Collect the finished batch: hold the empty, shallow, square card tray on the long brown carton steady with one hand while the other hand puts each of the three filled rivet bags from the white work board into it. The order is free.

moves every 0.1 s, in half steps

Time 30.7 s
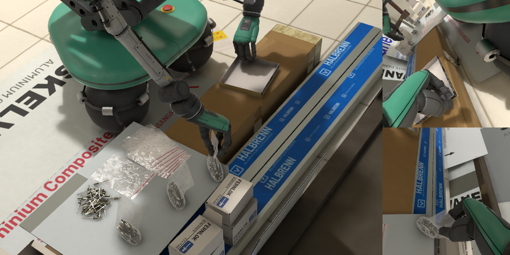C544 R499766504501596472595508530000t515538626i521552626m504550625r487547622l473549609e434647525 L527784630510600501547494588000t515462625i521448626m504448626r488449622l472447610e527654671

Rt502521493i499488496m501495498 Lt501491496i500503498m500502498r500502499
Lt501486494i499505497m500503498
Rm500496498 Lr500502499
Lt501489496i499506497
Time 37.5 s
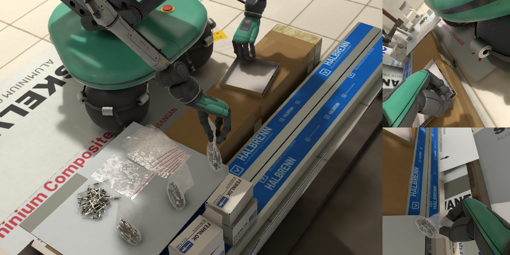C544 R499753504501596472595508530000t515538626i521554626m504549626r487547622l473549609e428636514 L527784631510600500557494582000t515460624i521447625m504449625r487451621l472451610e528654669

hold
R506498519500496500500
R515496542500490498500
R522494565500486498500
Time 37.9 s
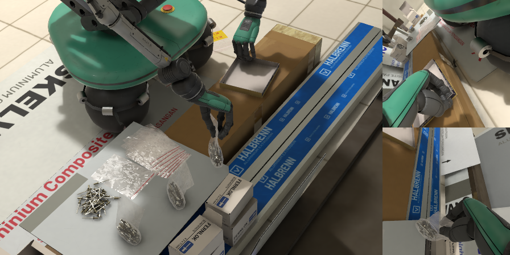C544 R501753510503596472594507534000t515538626i521554626m504549625r487547622l473549609e428636514 L527784631509600500557494582000t515460624i521447625m504449625r487451621l472451610e528654669

R526494583499484496500
R532494595499482496500
R534496601499480496500
R536494603499480496500e534512515
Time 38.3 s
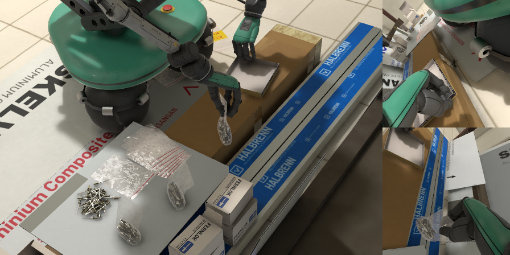C544 R508752530509596472588505547000t514538626i521553626m504549625r487547622l473549609e431639516 L527784631510600500557494582000t515460624i521447625m504449625r487451621l472451610e528654669

R534494603499480496500e540512516
R536492603499480496500
R534494603501480496500
R534494603501480496500
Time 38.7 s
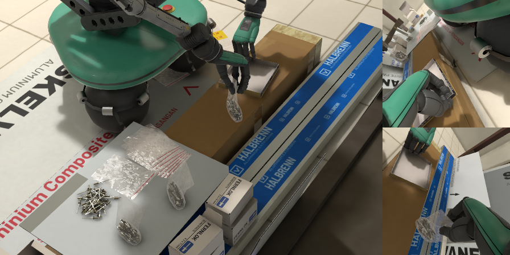C544 R516751552516595474580503559000t514538625i521553626m504549626r487547622l473549609e439642520 L527784631509600500557495582000t515460624i521447625m504449625r487450621l472451610e528654669

R534494603499480496500
R536494601499480496500
R534494601499480496500 Lt500490496r500501500
R532496595499480496500
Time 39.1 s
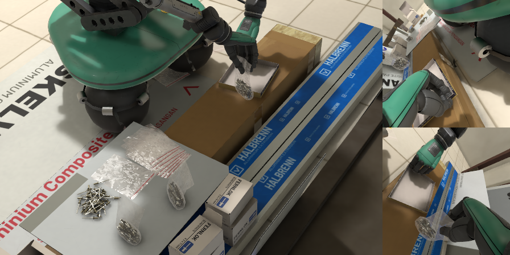C544 R523751574522594476571502571000t514539625i521554626m504550626r487547622l473549609e448645528 L527784631510600500557494582000t515460624i521447625m504449625r487451621l472451610e528654669

R529500590499480496500
R529502582502486498500e551510549
R527506580502492500500e546510554 Lr501502499
R526510576500494498500e537514562
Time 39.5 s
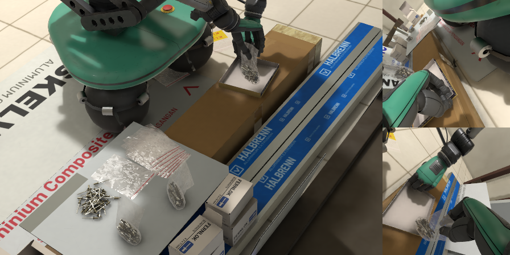C544 R530752592525594478564500577000t515538626i521553626m504549625r487547622l473549609e458648538 L527784631510600500557494582000t515460624i521448625m504449625r488451621l472451610e528654669

R524514575500494498500e530518567
R522516565500496498500e526516566
R517518554500496498500e519514563
R515522540e507516564
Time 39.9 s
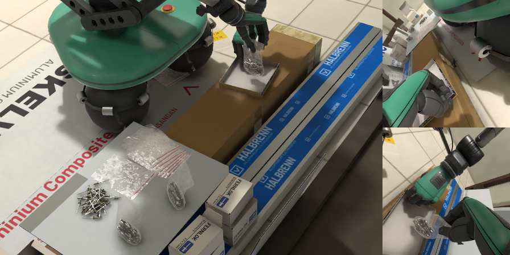C544 R534756605527594479561500579000t516537626i521551626m504548625r487547622l473549609e463651552 L527784631510600500557494582000t515460624i521448625m504449624r488451621l472451610e528654669

R511528530e498520566
R507532523e494520571
R506532519e496514578
R507528513e502506579
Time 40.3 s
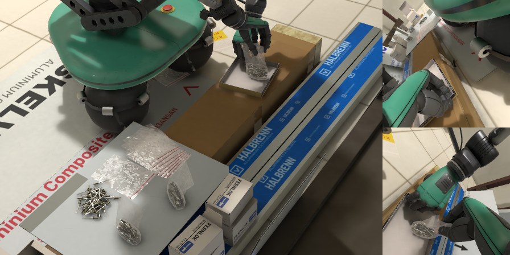C544 R536763610527594479561500579000t517538626i521553626m504549625r487547622l473549609e462655567 L527784631510600500557494582000t515460624i521448625m504449624r488451621l472451610e528654669

R500524508
R494514501500500500500
hold
hold
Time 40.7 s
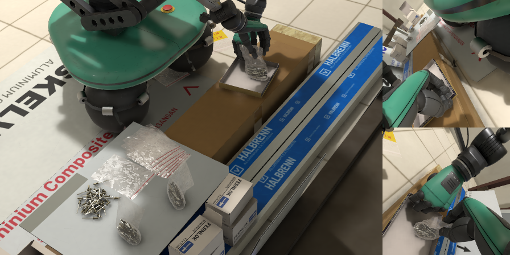C544 R536766610527594479561500579000t513536626i521550625m504548625r487547622l473549609e462655576 L527784631510600500557494582000t515460624i521448625m504449624r488451621l472451610e528654669

R500498500
hold
hold
hold
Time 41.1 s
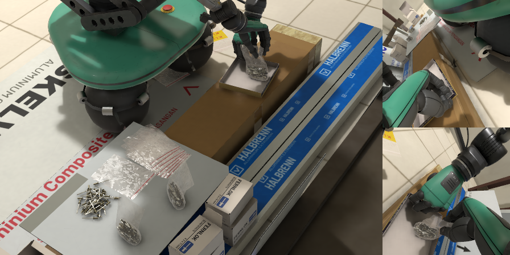C544 R536766610527594479561500579000t514538625i521550625m504549626r487547622l473549609e462655576 L527784631509600500557494582000t515460624i521448625m504449624r488451621l472451610e528654669

Lt500489497m500503499
hold
hold
hold
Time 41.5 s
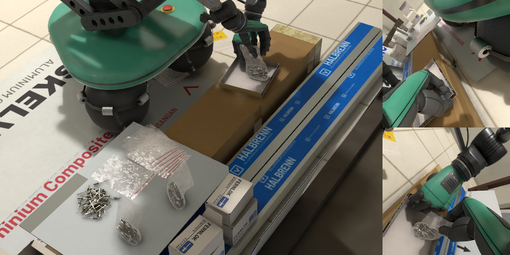C544 R536766610527594479561500579000t517539625i521551626m504548625r487547622l473549609e462655576 L527784631509600500557495582000t515460624i521447625m504449625r488451621l472451610e528654669

hold
hold
Rt499517493m501497498
Rt501513495i500496498m501500498r500504500l499504500
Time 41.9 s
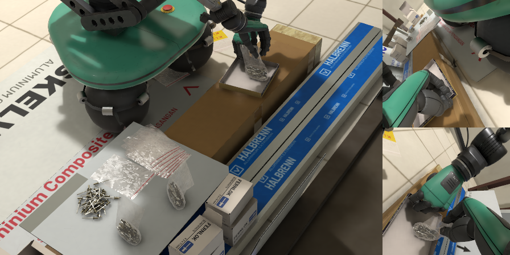C544 R536766610527594479561500579000t513538625i521549625m504551626r487547622l473549609e462655576 L527784631510600500557494582000t515460624i521447625m504449625r488451621l472451610e528654669

Rt502501498i500506500m500505498r501506499l499509501
Rt503493499i500512501m500509499r500511500l499514500
Rt503492500i500512499m500508499r500513501
Rt501493500i500510499r500508500l501507499
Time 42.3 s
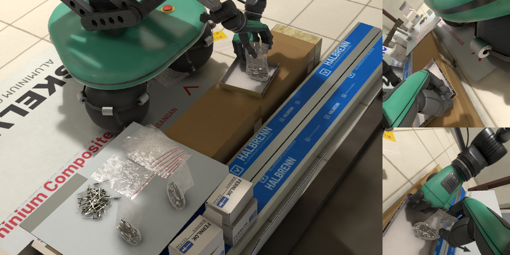C544 R536766610527594479561500579013t515533624i521561625m504561625r488559622l472562609e462655576 L527784631510600500557494582000t515460624i521447625m504449625r488451621l472451610e528654669

Ri500503499m500502500r500505500
Rt500499500 Lt501486495r499500500
R502492500t500496500i500503500m500504500r500505500l500505500
R504472501t500491501i500509501m500509501r500509500l500510500
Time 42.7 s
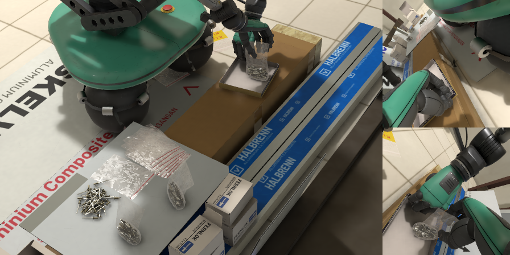C544 R537765610527594479561500579019t515530624i521564625m504564625r488564622l473566609e463655575 L527784631510600500557495582000t515460624i521447625m504449625r487451621l472451610e528654669

R501454504t500488500i500512500m500513500r500513500l500512500
R495442505i500509500l500509500e495494417
R494438499i500505500m500505500l500505500e485496430
R490444480498504502500e477496431
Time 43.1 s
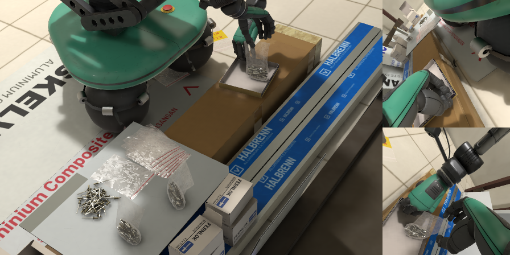C544 R536753610527594479562500579041t515519624i521575625m504575625r488576622l473577609e461654558 L527784631510600500557495582000t515460624i521447625m504449625r487451621l472451610e528654669

R480458455499508504500t500497500i500502500m500502500r500502500l500502500
R469476429499510504500t500494500i500505500m500505500r500505500l500505500
R461488410499514504500l500505500
R455496403499516506500
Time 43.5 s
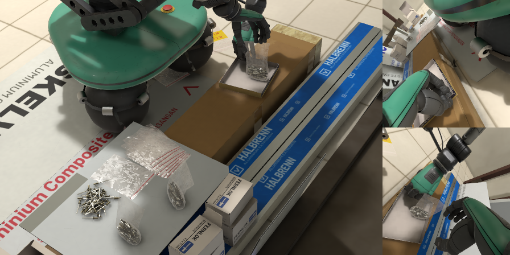C544 R529748594522595476568503573050t515514624i521579625m504580625r488580622l473582609e453653542 L527784631510600500557494582000t516460624i521447625m504449625r487451621l472451610e528654669

R455496401499516506500
R457494401499514506500
R457494401499514506500e461472441
R456496399497516507500e462470447
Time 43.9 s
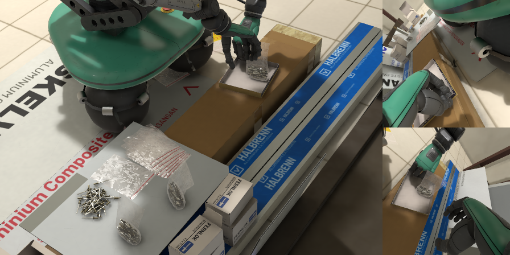C544 R519747572514595473576507565052t515514624i521580625m504580625r488580622l473583609e443648529 L527784631510600500557495582000t516460624i521447625m504449625r487451621l472451610e528654669

R455496401497516507500e461470453
R457494401499516506500e462468455
R455494401499514506500e463466459
R455494401497514507500e465466462
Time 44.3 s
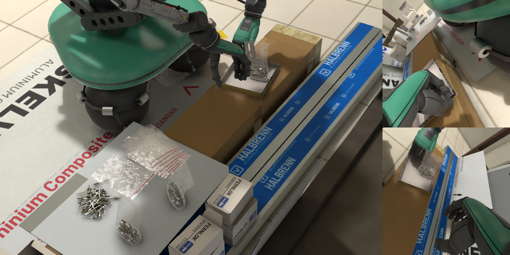C544 R510745551507596471582511556052t515514624i521580625m504580625r488580622l473583609e434641519 L527784631510600500557494582000t516460624i521447625m504449625r487451621l472451610e528654669

R457494401497516507500e469464468
R455496401499516506500e471464469
R456494399499516506500
R455496401497516507500
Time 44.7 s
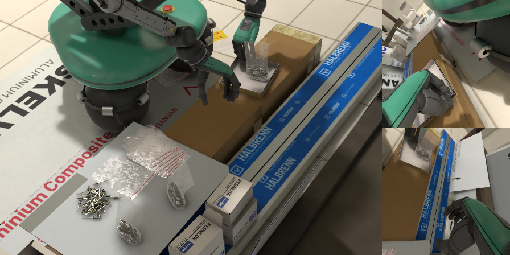C544 R501745532500595470587515547052t515514624i521580625m504580625r488580622l473583609e427634512 L527784631510600500557495582000t516460624i521447625m504449625r487451621l472451610e528654669

R458496398497518507500
R455502401499516506500
R457504401499512504500
R455510401499510504500
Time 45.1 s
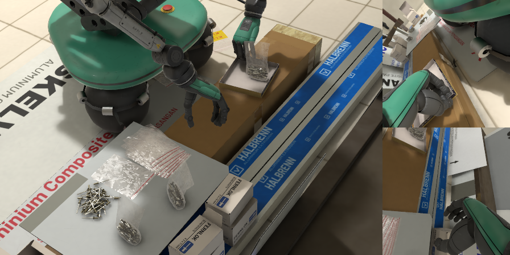C544 R491745507492595470591519536052t515514624i521580625m504580625r488580622l473583609e423627508 L527784631510600500557494582000t516460624i521447625m504449625r487451621l472451610e528654669

R455512401499512506500
R457514405499512506500
R461512412497510505500
R469510431496508503500
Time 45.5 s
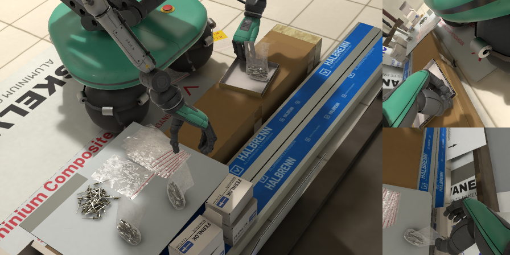C544 R482748488486594470593523529052t515514624i521580625m504580625r488580622l473583609e429622506 L527784631510600500557494582000t516460624i521447625m504449625r487451621l472451610e528654669

R480506453498506502500
R489502478
hold
R498500502
hold
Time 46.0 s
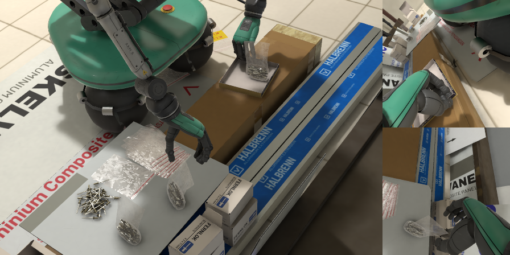C544 R480749483485594470593524527052t515514624i521580625m504580625r488580622l473583609e433622506 L527784631510600500557494582000t516460624i521447625m504449625r487451621l472451610e528654669

hold
hold
hold
hold
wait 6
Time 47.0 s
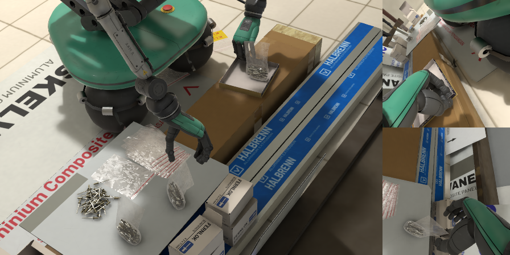C544 R480749483485594470593524527052t515514624i521580625m504580625r488580622l473583609e433622506 L527784631510600500557494582000t516460624i521447625m504449625r487451621l472451610e528654669

R500518500498502498500
R500540498496504499500
R496552499496504499500
R493550495t500504500i500497500m500497500r500497500l500497500
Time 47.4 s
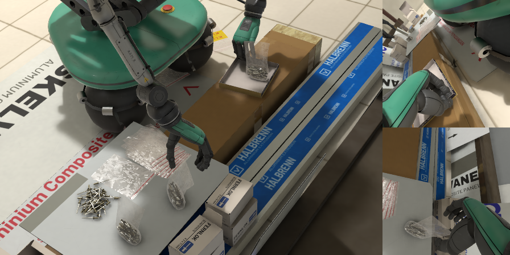C544 R480756483484593468594524524052t515514624i521580625m504580625r488580622l473583609e434629510 L527784631509600500557494582000t516460624i521447625m504449625r487451621l472451610e528654669

R483544495498502498500t500509500i500492500m500491500r500492500l500492500
R478538494t500513500i500488500m500488500r500488500l500488500
R474532493t500511500i500488500m500488500r500488500l500488500
R478526494t500510500i500488500m500488500r500488500l500488500
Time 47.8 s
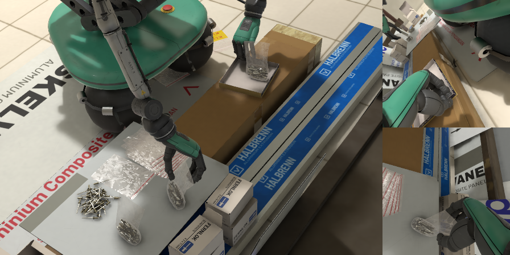C544 R476765481485593468594524523029t515525624i521569625m504569625r488569622l472571609e437638516 L527784631510600500557494582000t516460624i521447625m504449625r487451621l472451610e528654669

R485514497t500509500i500488500m500488500r500488500l500489500
Rt500509500i500495500m500494500r500494500l500495500
Rt500502500i500495500m500496500r500495500l500496500
Rt500503500i500495500m500496500r500495500l500495500
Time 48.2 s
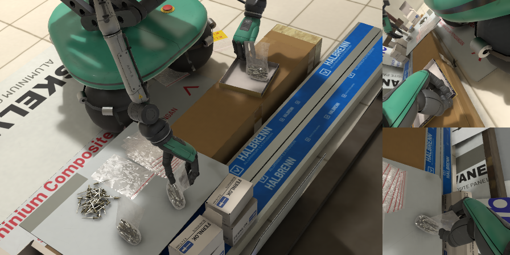C544 R474767480485593467594524523010t515534624i521559625m504558626r488559622l472562609e438641519 L527784631510600500557494582000t516460624i521447625m504449625r487451621l472451610e528654669

Rt500503500m500494500r500494500
Ri500494499m500494499r500494499l500494500
Rt500504500i500494499m500494499r500494499l500494500
Rt500504500m500494500r500494500l500494500
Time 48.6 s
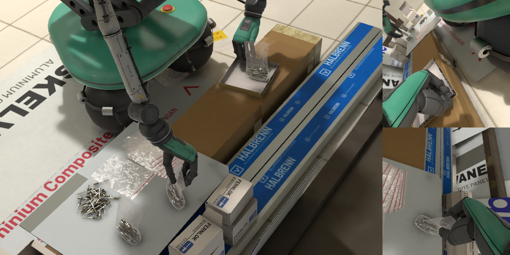C544 R474767480485593467594524523001t515536624i521553625m504552625r487552621l472554609e438641519 L527784631510600500557494582000t516460624i521447625m504449625r487451621l472451610e528654669

Rt500505500i500495500l501494500
Rt500507500i500495499m500496500r500497500
Rt500508499
Rt500508498i499496499m500496499
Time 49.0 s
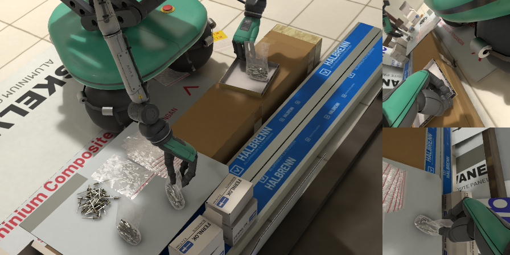C544 R474767480485593467594524523000t515537626i522551626m504549627r487547622l473549610e438641519 L527784631510600500557494582000t516460624i521447625m504449625r487451621l472451610e528654669

Rt501514495i498493497m501495497
Rt502519493i498490496m501494496
Rt503520493m501493496
Ri499492497
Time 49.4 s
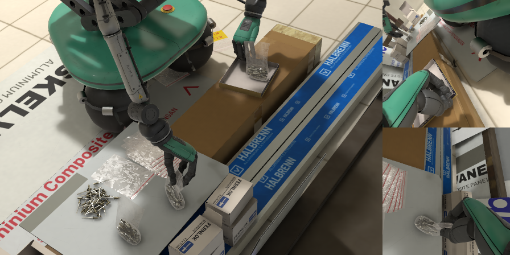C544 R474767480485593467594524523000t512536626i521548625m504550626r487547622l473548609e438641519 L527784631510600500557494582000t516460624i521447625m504449625r487451621l472451610e528654669

hold
hold
hold
hold
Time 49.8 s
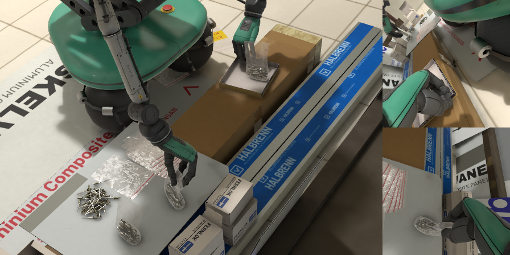C544 R474767480485593467594524523000t509537625i521547625m503551628r487547622l473548609e438641519 L527784631510600500557494582000t516460624i521447625m504449625r487451621l472451610e528654669

R500496502
hold
R498496502
hold
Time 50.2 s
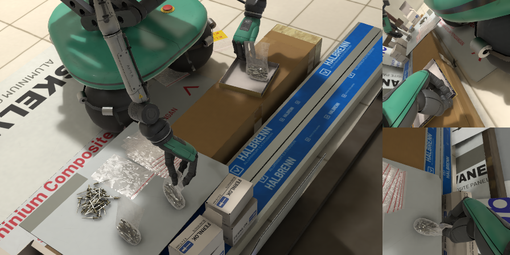C544 R474767480485593467594524523000t507539624i521547624m503553629r487547622l473548609e437640519 L527784631510600500557494582000t516460624i521447625m504449625r487451621l472451610e528654669

hold
hold
R498482502
R498466502
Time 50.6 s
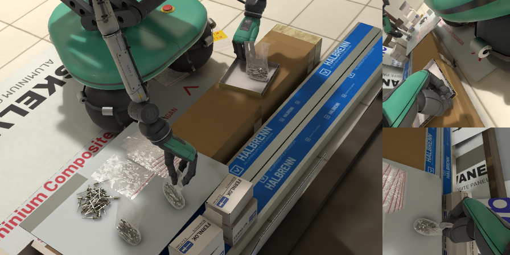C544 R474766481485593467594524523000t507539624i521547624m503553629r487547622l473548609e436639517 L527784631510600500557494582000t516460624i521447625m504449625r487451621l472451610e528654669

R500452500
R500448502
R500452502
R498464502
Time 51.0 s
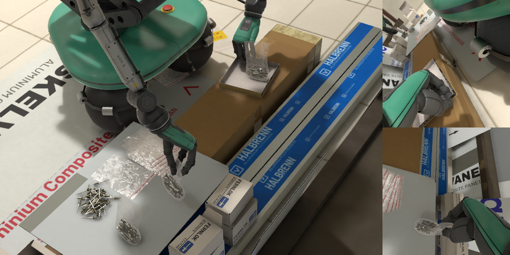C544 R475756480485593467594523523000t507539625i521547625m503553628r487547622l473548609e429629509 L527784631510600500557494582000t516460624i521447625m504449625r487451621l472451610e528654669

R498480502
hold
Ri499489496
R498498502
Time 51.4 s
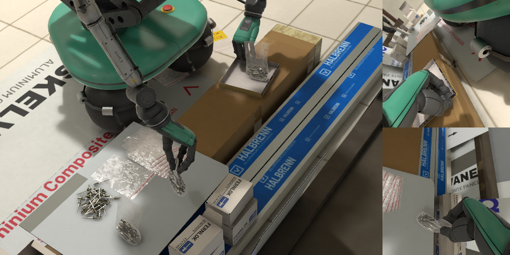C544 R474753481485593467594524523000t514539625i521552626m503551628r487547622l473548609e427627508 L527784631509600500557494582000t516460624i521447625m504449625r487451621l472451610e528654669

hold
hold
hold
hold
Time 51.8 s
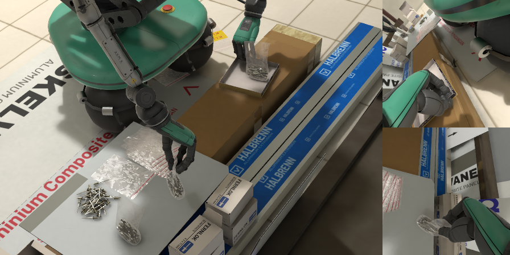C544 R474753481485593467594524523000t515536626i522551626m504547626r487547622l473548609e427627508 L527784631510600500557494582000t516460624i521447625m504449625r487451621l472451610e528654669

hold
hold
hold
hold
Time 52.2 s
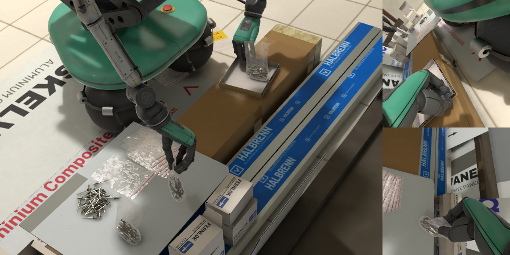C544 R474753481485593467594524523000t517538626i522552626m504546625r487547622l473548609e427627508 L527784631510600500557494582000t516460624i521447625m504449625r487451621l472451610e528654669

hold
R508498519500496500500
R519498541500492498500
R528496564500488498500
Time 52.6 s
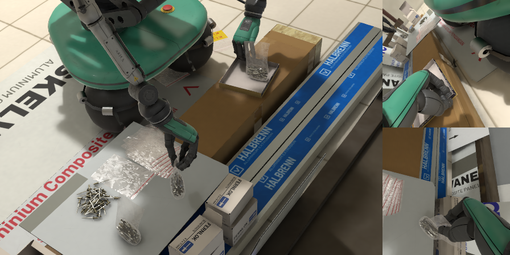C544 R476753485486593467594523526000t518538626i522553626m504545624r487547622l473548609e426628508 L527784631510600500557494582000t516460624i521447625m504449625r487451621l472451610e528654669

R534494577500484500500
R543494589502480498500
R547496596502480498500
R547496598502480498500
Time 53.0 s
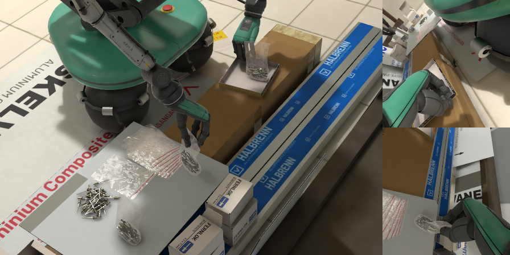C544 R485753502491594466590522538000t513538625i522551626m503551628r487547622l473548609e423631510 L527784631510600500557494582000t516460624i521447625m504449625r487451621l472451610e528654669

R547494598502480498500
R547494598502480498500
R548496600502480498500
R547496598502480498500
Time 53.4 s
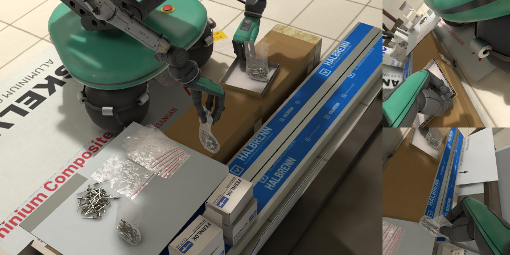C544 R496752523498594466583521551000t515540625i522552626m503549627r487547622l473548609e426636514 L527784631510600500557494582000t516460624i521447625m504449625r487451621l472451610e528654669

R545494599502480498500e544518517
R547494598502480498500e549516518
R547494596502480498500e550520524
R547496596502480500500e551522528
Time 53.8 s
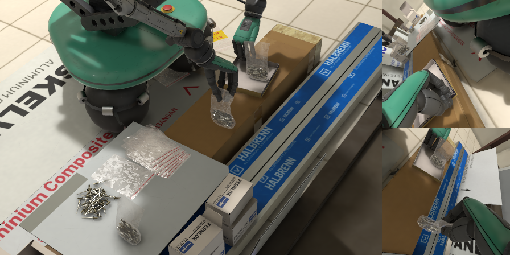C544 R506751545504594467575519563000t512540625i522550625m503552628r487547622l473548609e434640518 L527784631510600500557494582000t516460624i521447625m504449625r487451621l472451610e528654669

R547494596500478498500e555518529
R547494596500478498500
R546494594502480498500
R541496589502482500500
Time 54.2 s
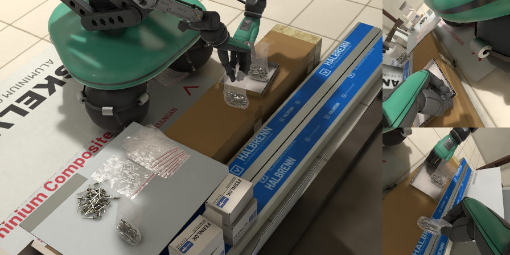C544 R515751563509594468566518573000t512539625i522551626m503552628r487547622l473548609e446644525 L527784631510600500557494582000t516460624i521447625m504449625r487451621l472451610e528654669

R540500582502482498500
R536504576502486498500
R536508574502490498500
R534512573500492500500
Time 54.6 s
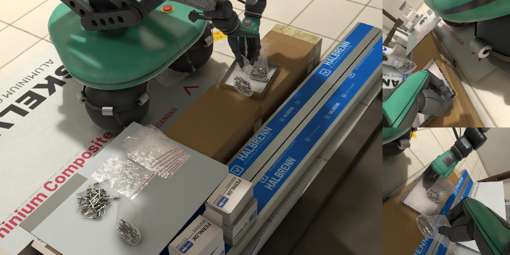C544 R524752582514595471556517581000t518539625i522554627m504545625r487547622l473548609e456647535 L527784631510600500557494582000t516460624i521447625m504449625r487451621l472451610e528654669

R533514569500494500500
R529516559500494498500
R522520548502494498500
R516524536
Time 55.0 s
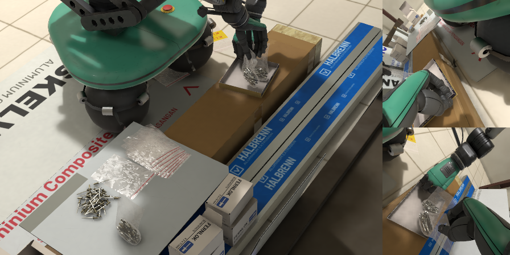C544 R531756595515595472552516584000t519541625i522556627m504546625r487547622l473548609e464649549 L527784631510600500557494582000t516460624i521447625m504449625r487451621l472451610e528654669

R512526528
R509530525500500500500
R508532521e511508573
R505528515500500500500e507508570
